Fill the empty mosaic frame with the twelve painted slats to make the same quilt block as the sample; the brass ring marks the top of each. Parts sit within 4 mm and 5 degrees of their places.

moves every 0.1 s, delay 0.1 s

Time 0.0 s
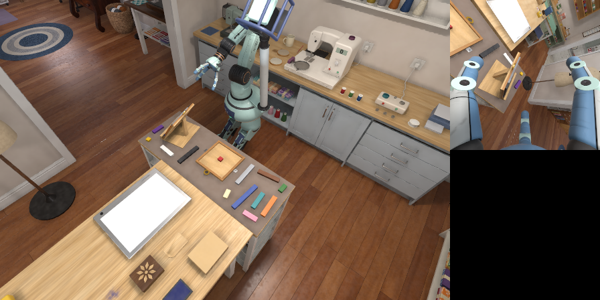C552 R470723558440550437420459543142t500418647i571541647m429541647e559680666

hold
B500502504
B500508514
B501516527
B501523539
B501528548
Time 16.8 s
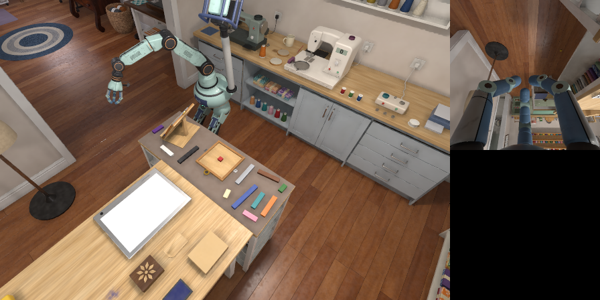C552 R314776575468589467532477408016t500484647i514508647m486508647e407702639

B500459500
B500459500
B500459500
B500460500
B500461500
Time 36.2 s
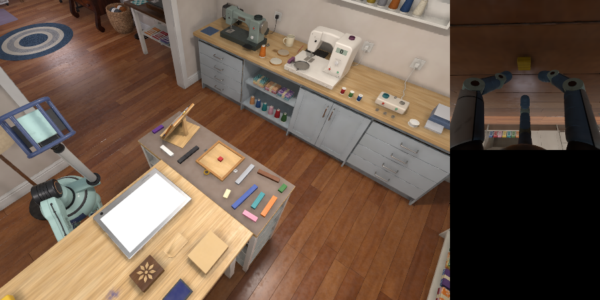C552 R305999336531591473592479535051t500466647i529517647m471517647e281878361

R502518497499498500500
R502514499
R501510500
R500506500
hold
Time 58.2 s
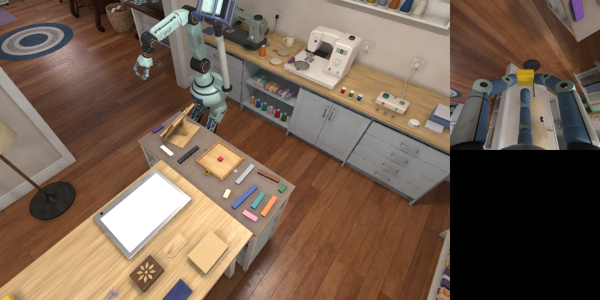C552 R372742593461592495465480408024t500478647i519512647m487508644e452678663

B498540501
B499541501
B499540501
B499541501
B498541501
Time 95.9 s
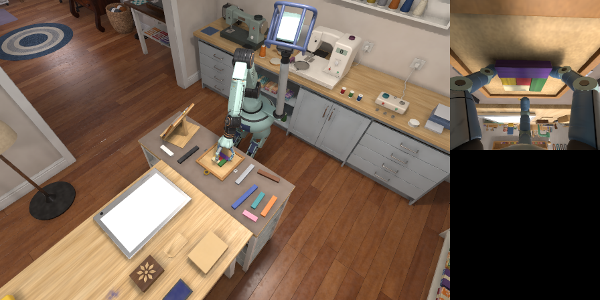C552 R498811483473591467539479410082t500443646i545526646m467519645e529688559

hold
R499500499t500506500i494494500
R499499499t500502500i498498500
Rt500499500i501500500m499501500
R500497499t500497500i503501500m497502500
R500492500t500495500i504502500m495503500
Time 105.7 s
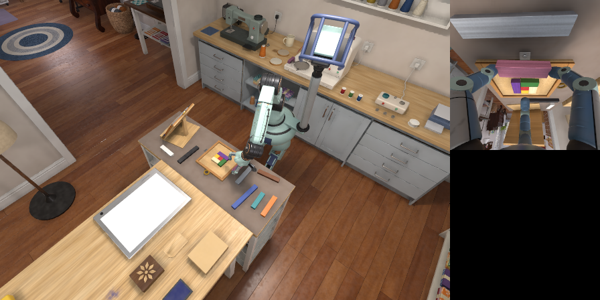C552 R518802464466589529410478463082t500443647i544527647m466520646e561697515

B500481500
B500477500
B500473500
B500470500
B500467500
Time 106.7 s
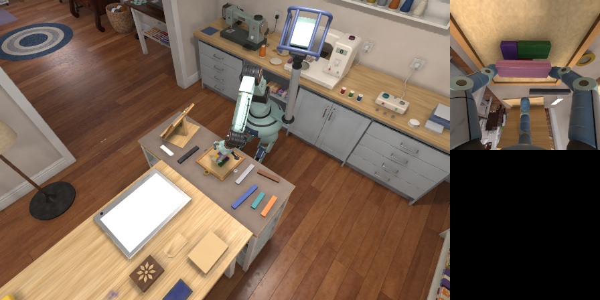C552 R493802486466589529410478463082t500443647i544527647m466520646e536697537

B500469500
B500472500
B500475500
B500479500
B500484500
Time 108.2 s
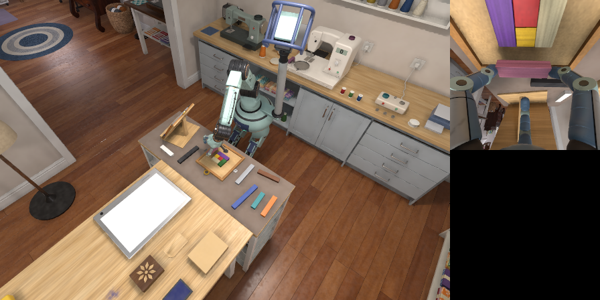C552 R480804495466589530410479461082t500443647i544527647m466520646e522699546

R501511497
R501511499
R501511500
R502509499
R502505498
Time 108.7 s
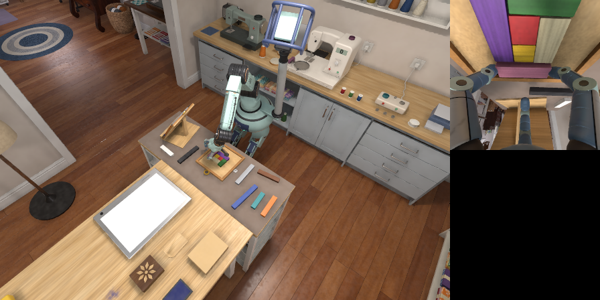C552 R481810495466589530410479461082t500443647i544527647m466520646e521702543

R502503498
R502502498
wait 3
Rt500504500i497495500
R500499500t500499500i500500501
R500498500t500498500i502501500m498501500
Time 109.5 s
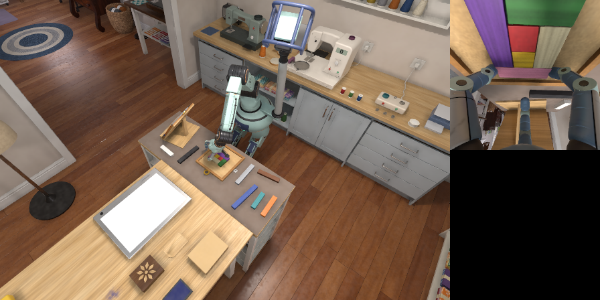C552 R482811494466589530410479461082t500443647i543528647m466520646e521702542

R500497500t500496500i504501500m496502500
R500490500t500490500i509504500m485508501
R500482500i509504500m481511501
R501477500t500498500i506502500
R500478500t500504499
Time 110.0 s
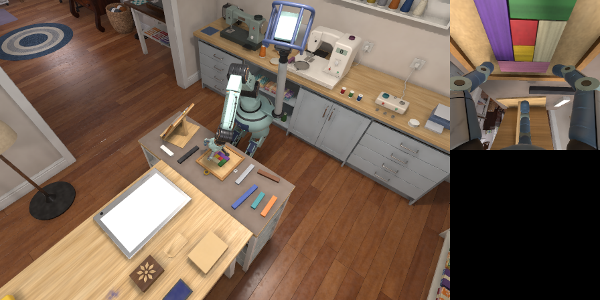C552 R482805494466589530410479461108t500432647i552532647m451528647e522699545

R500486500t500505500
R500495500
hold
hold
hold
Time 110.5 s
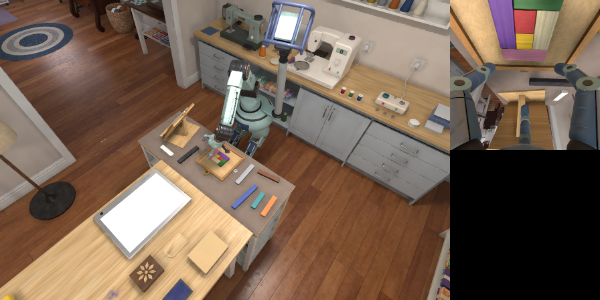C552 R482800494466589530410479461109t500437647i554531647m446531647e523698546

Rt500497500i503501500m497502500
Rt500490501i509505501m492505501
Rt500485500i514508500m487508500
Rt500486499i513508499m487507499
Rt500491499i508505499m491505499
hold
Ri501500500
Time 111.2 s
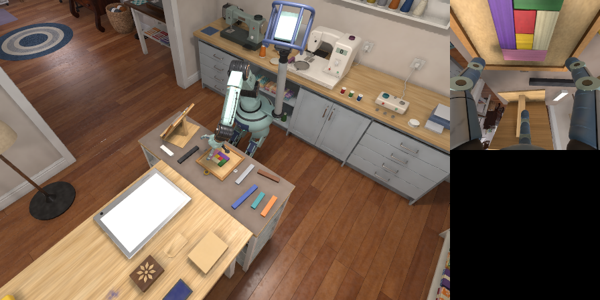C552 R482800494466589530410479461142t500419647i571541647m429541647e523698546

hold
R499500500t500506500i495497500m506497500
R495499500499498499500t500513500i490494500m511494500
R488498500498497498500t500512500i490494500m510494500
R476498500497496496500t500509500i491494500m509495500
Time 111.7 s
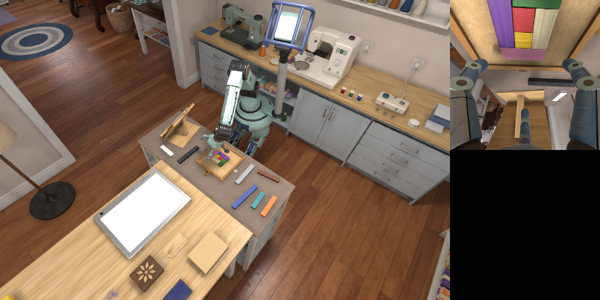C552 R480800494467590528411480459125t500430647i561536647m439536647e522698547

R464500499496495495500t500505500i490494500m509494500
R452504498496493495500t500504500i490495500m509494500
R444506495495492494500t500505500i490495500m509495500
R441507493495491493500t500507500i490495500m510495500
R440508493495491493500t500508500i490494500m510495500
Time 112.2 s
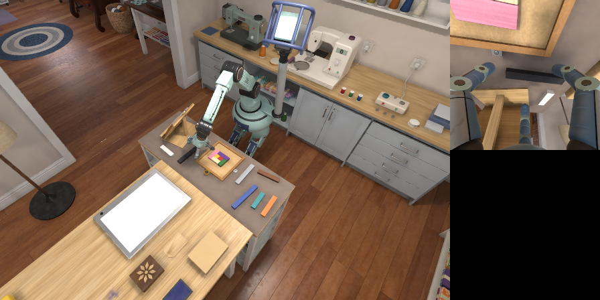C552 R457801492474595518414486451101t500438647i548528647m451528647e513701548

R440508494495490493500t500508500i490494499m510494500
R440507496494489492500t500508500i490494494m510494495
R441504501494489491500t500508500i490494490m510494491
R445501507495489490500t500508500i495497493m510494488
R453499513496489491500t500511494i497498494m504498494
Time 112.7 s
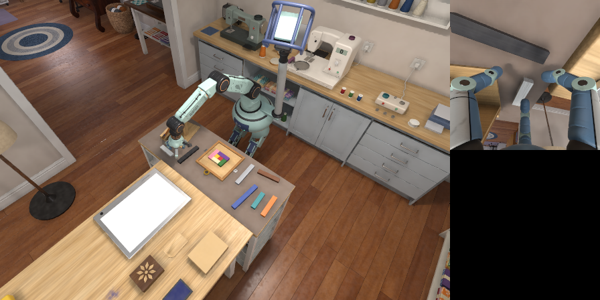C552 R422805491491599504425496434064t500452647i531518638m469518638e489721546

R464500515496491492500t500512490i497498495m502499495
R478503512497494494500t500511488
R489507507499496497500t500506498i496498498m504498497
R496505502500498499500t500499503i500500499m500499500
Rt500501499i501500500m500500501
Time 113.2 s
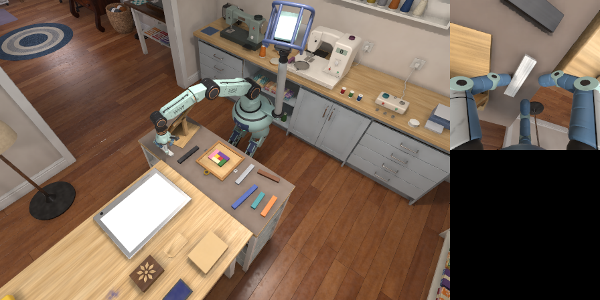C552 R411806496500600500432500427049t500465639i527516633m473516633e479731548

R500500500t500502498i499499500m501499500
Rt500503498i495497498m505497498
Rt500500497i501501500m499501500
R500501500
R500503500m497502501
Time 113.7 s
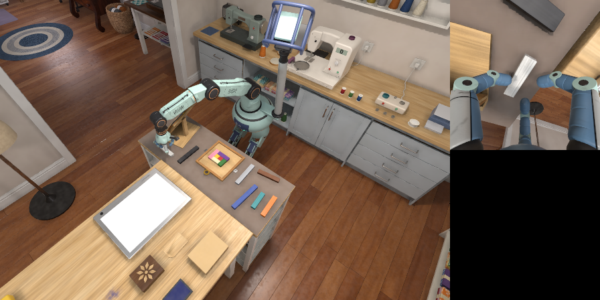C552 R411807496500600500432500427048t500467634i527516633m473516633e480731548

R500509500i501501501
R500515500500499500500
R500520501
R499521500
R499517500
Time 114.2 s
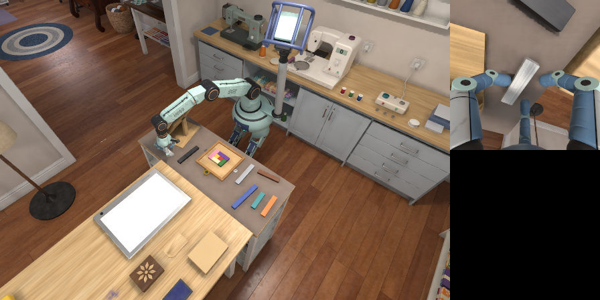C552 R411815496500600500433500426050t500467634i529517634m472516634e479734547

R500512500
R500506500
R500502500
hold
R500500500
Rt500506499i495497499m505497499
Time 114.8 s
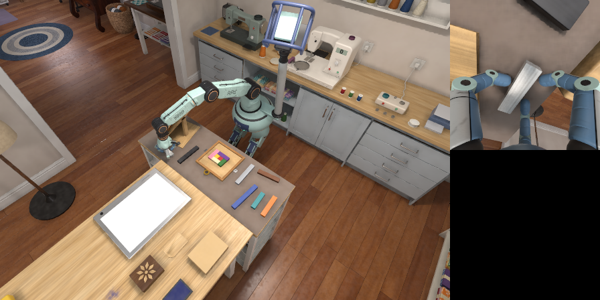C552 R411818496500600500433500426050t500467634i529517634m472516634e478735547

Rt500513499i490494499m510494499
Rt500511499
Rt500504499i495497499m505497499
Rt500501499i495496499m500499499
Rt500504498i497497498m503497498
Rt500506497i495496496m505496497
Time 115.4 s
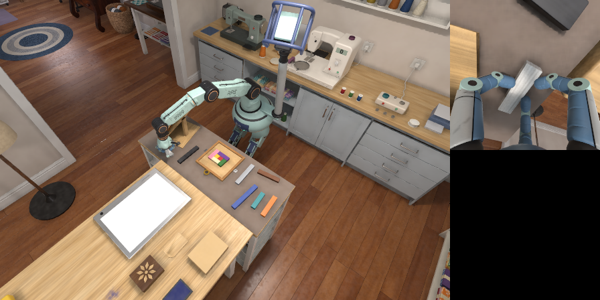C552 R411818496500600500433500426032t500474633i519513633m480513633e478735547

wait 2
R500499500i498495499
R500497500
R500492500
R501487500m501495498
R504482499
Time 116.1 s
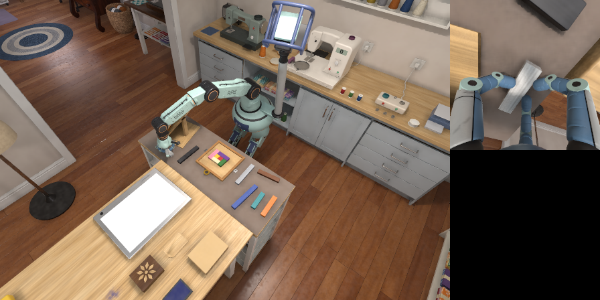C552 R411816496500600500433500426030t500475633i518513632m482513632e479734547

R509478497
R521481493t500506497i498496498m502496498
R533489488
R546495483500499499500
R555498480
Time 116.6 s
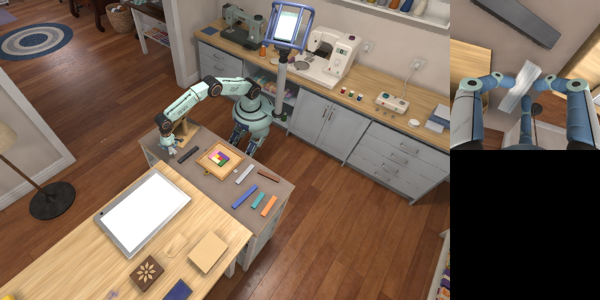C552 R420808493500600500433500426030t500474634i518513632m482513632e485724547

R559499479
R560499480500499500500
R560500480
R560500479
R560500478500499499500
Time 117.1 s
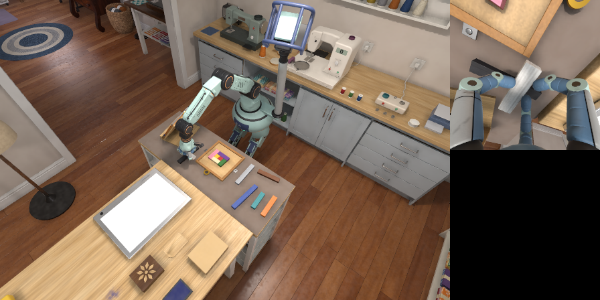C552 R455807481499600500434499425030t500474634i517513632m482513632e504709545

R558501480
R554502482
R545503484
R532504488500499499500
R520503493
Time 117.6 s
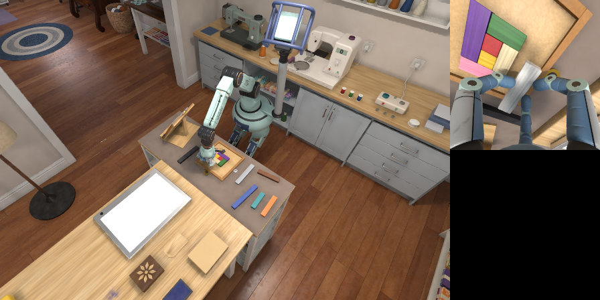C552 R483808471499600500435500424030t500474634i517513632m482513632e515705541

R509502497
hold
hold
hold
R498505500503500498500
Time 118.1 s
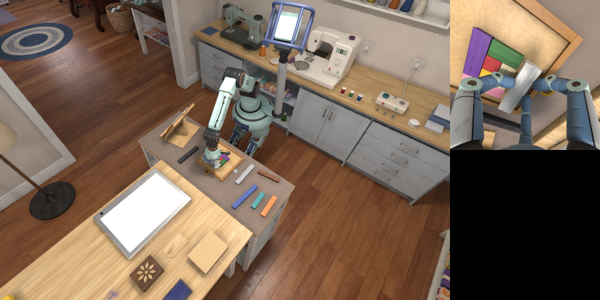C552 R486809469500600500435500424030t500474634i517513632m482513632e516706541

R498510499505500496500
R498511499505500496500
R500510501504500497500
R501508502506500494500
R501506501509500492500
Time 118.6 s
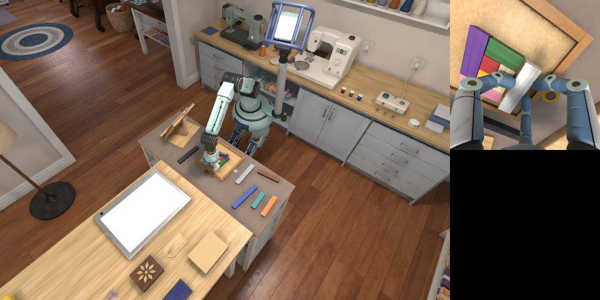C552 R486814470506599508435510424030t500474634i517513632m482513632e512713536

R501505500507500494500
R501503500
R500501501
hold
hold
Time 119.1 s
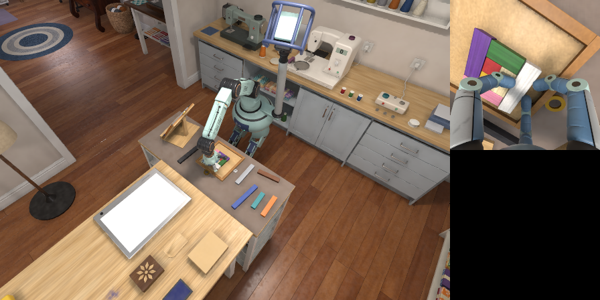C552 R487815470514598515436521426030t500474634i517513632m482513632e510717533

hold
hold
hold
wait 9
R500499500t500502498i502499499m498499500
R500498500t500496499i508502501m492502501
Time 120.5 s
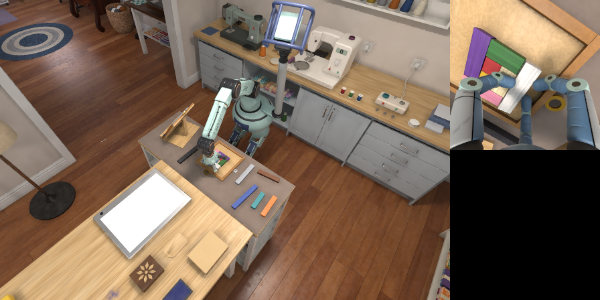C552 R486815470513598515436520426030t500474634i517513632m482513632e510717533

R500496500t500493500i511504502m489504502
R500490500t500493501
R500483500
R501478501
R501478501
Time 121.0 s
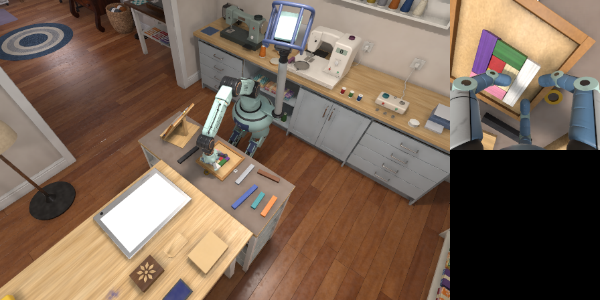C552 R486810470513598515436520426049t500467634i528516634m472516634e511715534

R500485500
hold
hold
hold
R501497499500502503500t500499503i505503507m495503507
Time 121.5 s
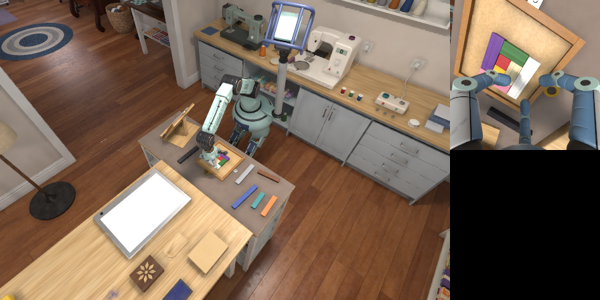C552 R486805470513598515436520426050t500467634i528517634m472517634e512713535

R502493497499505506500t500490510i514508512m486508512
R505491495499509512500t500474512i521512510m479512510
R507491493500513517500t500468508i528515506m473516506
R509494490501516521500t500469504i524514503m476514503
R509498489502517524500t500479500i520511500m480511500
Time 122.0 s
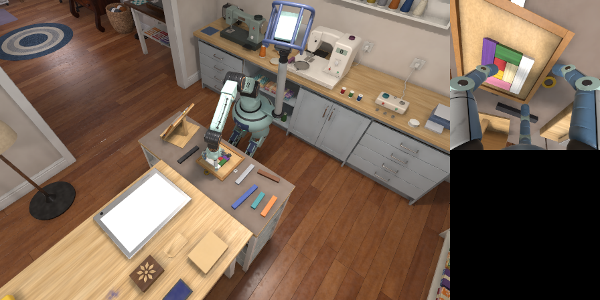C552 R489801467491598515420502440121t500432648i560534648m440535647e519709536

R508501489504516523500t500489499
R507501490504513519500t500494499
R505501493503509514500
R503500496503506509500
hold
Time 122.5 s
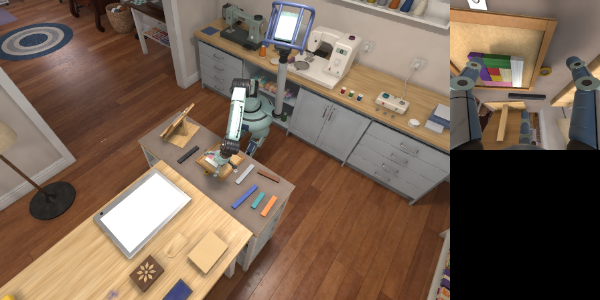C552 R491801463466590526412479457142t500419647i571540647m429541646e526715528

hold
hold
hold
B500502500
B500506500
B500511500
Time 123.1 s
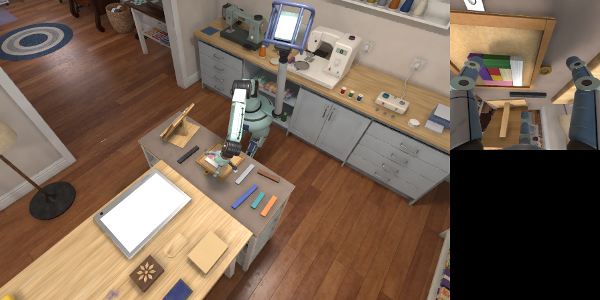C552 R492801462465590526412478457142t500419647i571540647m429541646e527716527

B500515500
B500518500
B500521500
B500525500
B500528500
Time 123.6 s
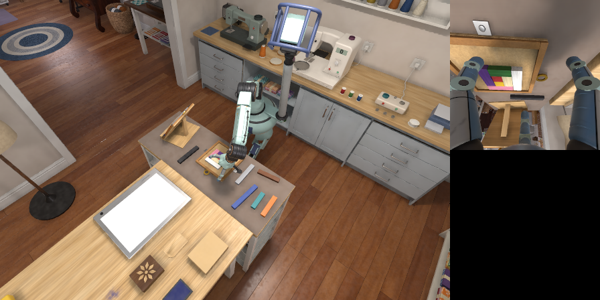C552 R500801455465590526412478457142t500419647i571540647m429541646e535716520

B500531500
B500533500
B500534500
B500536500
B500537500
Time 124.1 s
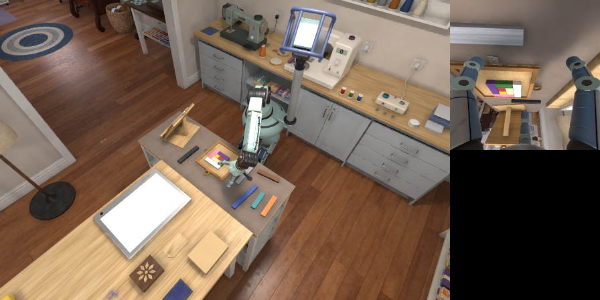C552 R514801443465590526412478457142t500419647i571540647m429541646e549716508

B500537500
B500538500
B500537500
B500537500
B500535500
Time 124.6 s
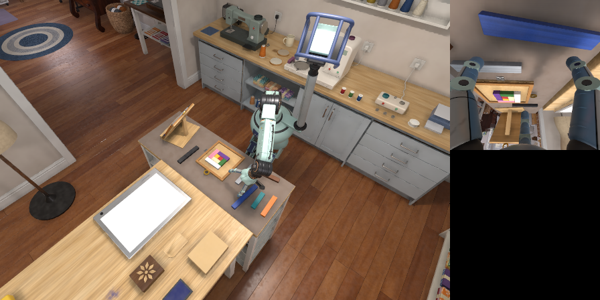C552 R529801430465590526412478457142t500419647i571540647m429541646e565716495

B500534500
B500531500
B500529500
B500526500
B500522500
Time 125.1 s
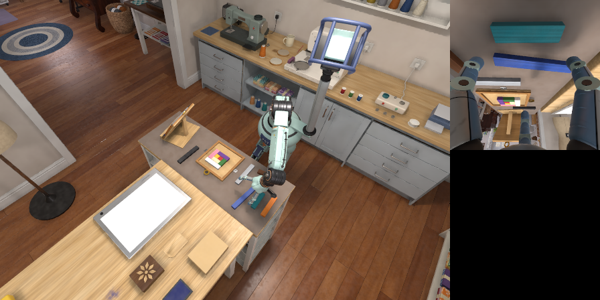C552 R542801419465590526412478457142t500419647i571540647m429541646e577716484

B500519500
B500515500
B500512500
B500507500
hold
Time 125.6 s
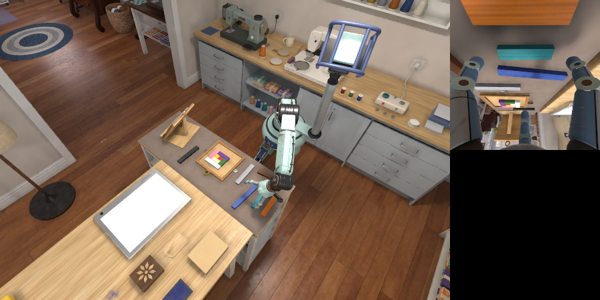C552 R547801414465590526412478457142t500419647i571540647m429541646e582716479

hold
hold
hold
hold
R498501501
